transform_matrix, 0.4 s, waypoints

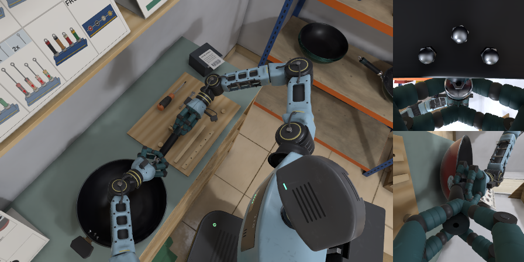R 437 -241 150, 28 91 -29, 8 28 96, 0, tips 21 0 126, 19 5 128, -19 5 128, -19 -11 130. L 465 -136 114, -24 -90 -37, 97 -26 0, 19, tips 19 18 107, 19 -18 107, -19 -4 107, -19 4 106. Base. Camera 275 225 1090, 9 -46 -88, -93 -36 9
right matrix: -0.957 0.078 0.279 0.437 0.289 0.283 0.915 -0.241 -0.008 0.956 -0.293 0.150; gripper: 0.000; thumb: 0.021 0.000 0.126; index: 0.019 0.005 0.128; middle: -0.019 0.005 0.128; ring: -0.019 -0.011 0.130
left matrix: 0.096 0.965 -0.243 0.465 0.360 -0.262 -0.895 -0.136 -0.928 -0.001 -0.373 0.114; gripper: 0.019; thumb: 0.019 0.018 0.107; index: 0.019 -0.018 0.107; middle: -0.019 -0.004 0.107; ring: -0.019 0.004 0.106
base: 0.000 0.000 0.000

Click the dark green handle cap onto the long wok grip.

right matrix: -0.957 0.078 0.278 0.438 0.289 0.282 0.915 -0.236 -0.007 0.956 -0.293 0.149; thumb: 0.018 0.009 0.121; index: 0.019 -0.020 0.112; middle: -0.019 -0.017 0.113; ring: -0.019 0.019 0.112
left matrix: 0.097 0.965 -0.244 0.465 0.362 -0.262 -0.895 -0.136 -0.927 -0.002 -0.374 0.114; gripper: 0.004; thumb: 0.019 0.001 0.095; index: 0.019 0.007 0.081; middle: -0.019 0.016 0.083; ring: -0.019 -0.016 0.083
